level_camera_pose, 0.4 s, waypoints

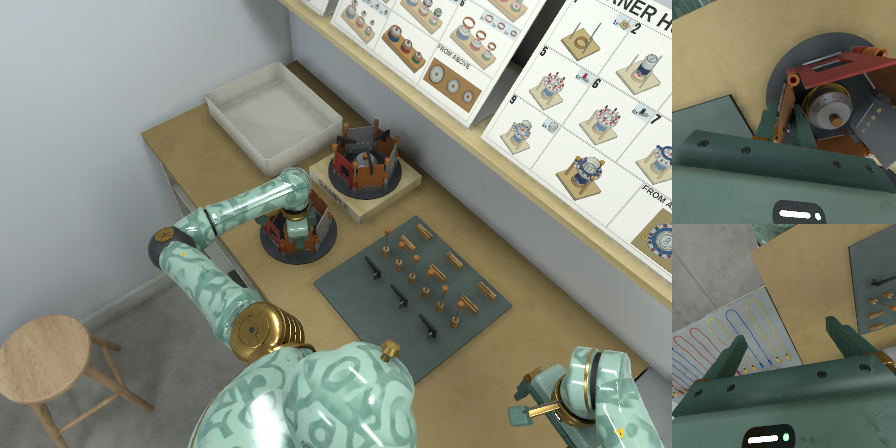R 313 846 225, 0 100 0, -45 0 90, 110. L -107 1101 756, 0 100 0, -12 0 99, 20. Base. Camera 1169, -1 81 59, 100 1 0
R578712306500600500455500590110 L473775439500600500488500599020 B500500500

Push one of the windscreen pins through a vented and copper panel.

L479758439506600501485500599020
